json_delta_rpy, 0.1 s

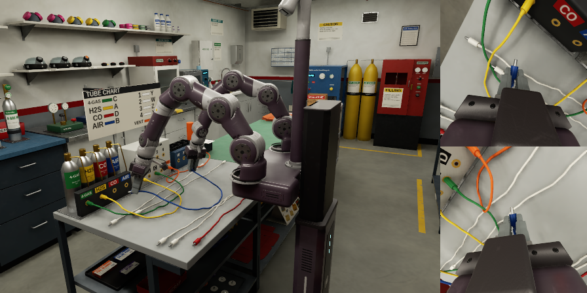R 491 -71 83, 31 -8 -95, -53 -84 -10, 14. L 534 272 93, 28 16 -95, 43 -90 -3, 14. Base. Camera -385 1137 623, 49 -83 -28, -86 -50 -2

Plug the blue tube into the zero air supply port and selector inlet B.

{"right": {"position": {"x": 19.5, "y": 19.3, "z": -0.5}, "rotation": {"roll": 0.9, "pitch": -0.1, "yaw": 4.9}, "grip": 0.00}, "left": {"position": {"x": 9.7, "y": -12.4, "z": -0.2}, "rotation": {"roll": -0.4, "pitch": 0.2, "yaw": -3.6}, "grip": 0.00}}
